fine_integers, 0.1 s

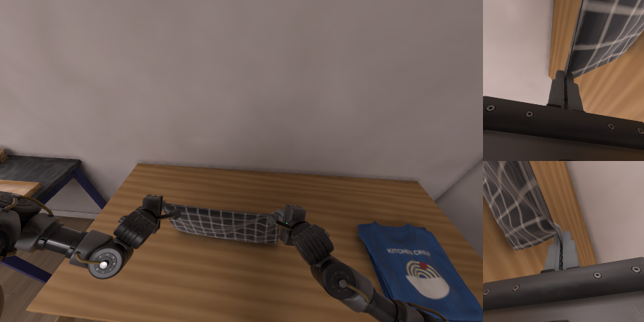R 521 -83 1074, 77 26 -58, 62 -12 77, 2. L 507 354 1074, 78 20 -59, -61 5 -79, 2. Base. Head 7 41. Camera 133 10 1649, 75 9 -66, 12 -99 0
52105,-8285,107353,17464,17598,11402,196,50659,35389,107350,-16447,15666,-6110,192,0,0,0,1215,7214

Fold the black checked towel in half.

51612,-8235,106940,17468,17602,11382,0,50391,34473,106742,-16501,15795,-6185,4,-20,0,-4,1218,7215
